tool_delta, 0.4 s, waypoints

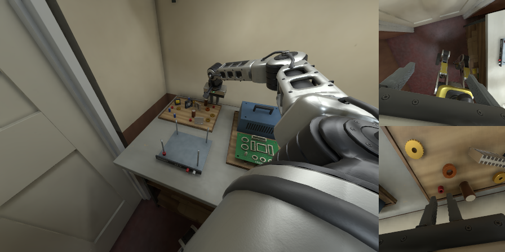R 150 398 658, 14 94 31, -91 0 42, 21. L -306 80 -35, 0 100 0, 74 0 68, 110. Base. Head -42 42. Camera 446, 0 67 75, 100 0 0

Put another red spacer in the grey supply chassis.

R507501520500500501500
